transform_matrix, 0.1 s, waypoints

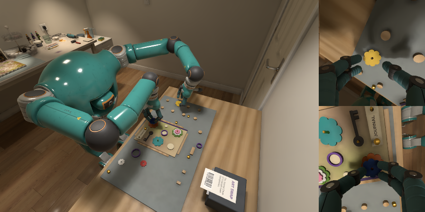R 392 62 58, -1 0 -100, -99 14 1, 20, tips 0 -19 145, 12 18 146, -12 19 146. L 463 266 55, -33 17 -93, 42 -85 -31, 38, tips 0 28 145, 12 -27 146, -12 -27 147. Base. Camera 690 -394 641, -36 64 -67, 88 47 -3
right matrix: -0.136 -0.991 -0.006 0.392 -0.991 0.136 -0.005 0.062 0.006 0.006 -1.000 0.058; gripper: 0.020; thumb: 0.000 -0.019 0.145; index: 0.012 0.018 0.146; middle: -0.012 0.019 0.146
left matrix: 0.844 0.425 -0.327 0.463 0.495 -0.851 0.173 0.266 -0.205 -0.308 -0.929 0.055; gripper: 0.038; thumb: 0.000 0.028 0.145; index: 0.012 -0.027 0.146; middle: -0.012 -0.027 0.147
base: 0.000 0.000 0.000

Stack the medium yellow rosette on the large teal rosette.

right matrix: -0.127 -0.992 -0.006 0.389 -0.992 0.127 -0.004 0.063 0.004 0.005 -1.000 0.056; gripper: 0.005; thumb: 0.000 -0.015 0.144; index: 0.012 0.017 0.146; middle: -0.012 0.017 0.146
left matrix: 0.844 0.425 -0.327 0.463 0.495 -0.851 0.173 0.266 -0.204 -0.308 -0.929 0.055; thumb: 0.000 0.027 0.145; index: 0.012 -0.025 0.146; middle: -0.012 -0.025 0.147
